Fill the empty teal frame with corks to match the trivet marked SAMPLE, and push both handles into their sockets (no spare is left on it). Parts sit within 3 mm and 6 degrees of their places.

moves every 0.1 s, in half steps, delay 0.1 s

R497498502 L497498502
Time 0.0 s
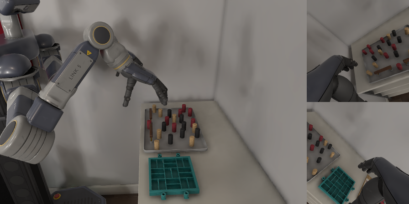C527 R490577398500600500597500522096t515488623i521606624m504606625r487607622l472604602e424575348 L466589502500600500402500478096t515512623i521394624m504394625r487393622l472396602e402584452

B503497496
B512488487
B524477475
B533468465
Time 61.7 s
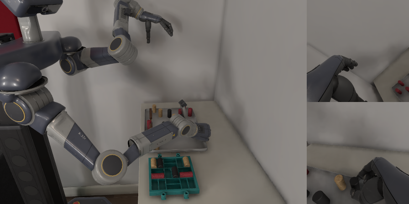C527 R548647454497574567600500505008t515530624i515562625m506544571r490541563l479539557e463616366 L505549517531595509405530510096t515512623i521394624m504394625r487393622l472396602e467550457

Rt500509498m500500497r500500497l500500498
hold
Rm500500497r500501497l500500498
hold
R497500499
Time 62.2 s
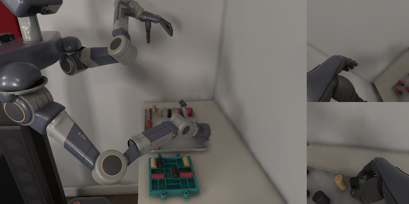C527 R548647454497574567600500505008t515530625i515562626m506545567r490541559l479540554e463616366 L505549517531595509405530510096t515512623i521394624m504394625r487393622l472396602e467550457

Rm500500498r499501499l500501499
hold
R497494499
R497482499
R495468491493500500500
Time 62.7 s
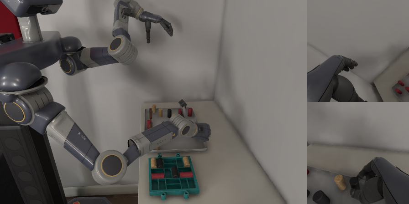C527 R547647454497574567600500505008t515530625i515563626m506545564r490542558l478541552e463616366 L505549517531595509405530510096t515512623i521394624m504394625r487393622l472396602e467550457

R489458477483500498500e514470480
R481460456471500498500e514462469
R473470435458500499500e512460465
R469484423448500498500e512458465
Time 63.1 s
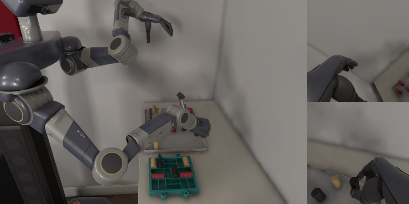C527 R544639444498587549600500505008t515530625i515563626m506545564r490542558l478541552e466608360 L505549517531595509405530510096t515512623i521394624m504394625r487393622l472396602e467550457

R467492420445500497500e511456468
R466496418443500498500
R466496418442500499500
R466498418441500498500
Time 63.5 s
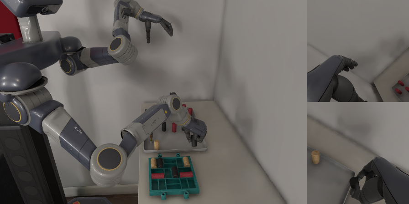C527 R538638427500599515600500504008t515530625i515563626m506545564r490542558l478541552e467602354 L505549517531595509405530510096t515512623i521394624m504394625r487393622l472396602e467550457

R466500418442498497500e506462483
R466500418443500498500e507460484
R466502418442500499500e507462489
R466504418442500499500e505470492
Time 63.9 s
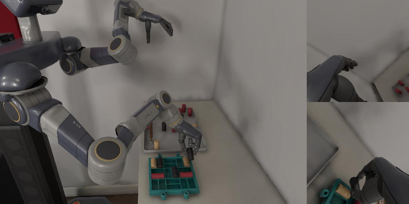C527 R530638404502594467600500505008t515530625i515563626m506545564r490542558l478541552e468592349 L505549517531595509405530510096t515512623i521394624m504394625r487393622l472396602e467550457

R466508418443500498500e502476492
R469514428448500498500e502484496
R474518441458500499500e502492499
R484514461472500500500e503492501
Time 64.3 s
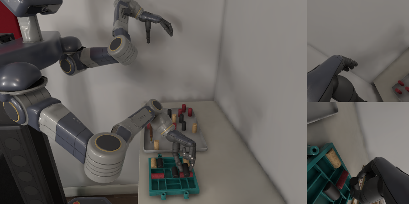C527 R524640388503577436600500505008t515530625i515563626m506545564r490542558l478541552e468588347 L505549517531595509405530510096t515512623i521394624m504394625r487393622l472396602e467550457

R492512482486500499500e501500502
R495506496
R496502500
hold
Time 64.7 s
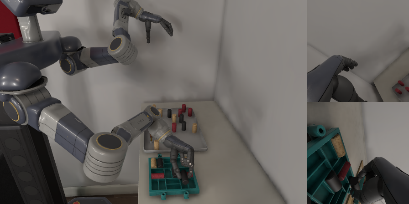C527 R523642384503571429600500505008t515530625i515563626m506545564r490542558l478541552e468588347 L505549517531595509405530510096t515512623i521394624m504394625r487393622l472396602e467550457

R498500501
hold
R500500500
R501500497501502502500
R500506496
R499514498
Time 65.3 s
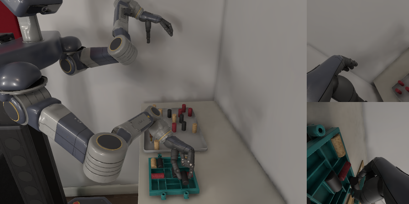C527 R523643384502571430600501504008t515530625i515563626m506545564r490542558l478541552e468588347 L505549517531595509405530510096t515512623i521394624m504394625r487393622l472396602e467550457

R497516499t500505499i501495499
R497514502t500499500i500499500
R498510501t500498500i500501500
R498506501t500497500i499503500
